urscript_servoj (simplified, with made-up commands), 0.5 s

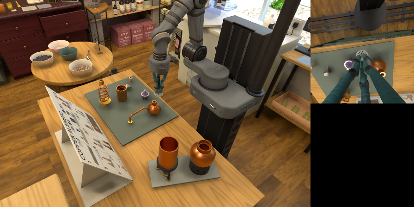R joints 87 -88 2 135 -13 50 -47, 300 -152 930, 1 0 -100, -57 82 0, 9. Torso joints 706. Base. Camera 827 571 1641, -43 -61 -67, -83 56 1
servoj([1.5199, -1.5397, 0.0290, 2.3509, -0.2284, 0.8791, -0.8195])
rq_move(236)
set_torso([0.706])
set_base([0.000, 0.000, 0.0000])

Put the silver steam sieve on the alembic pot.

servoj([1.2692, -1.6665, -0.0842, 2.1825, -0.3330, 1.2267, -0.4204])
rq_move(255)
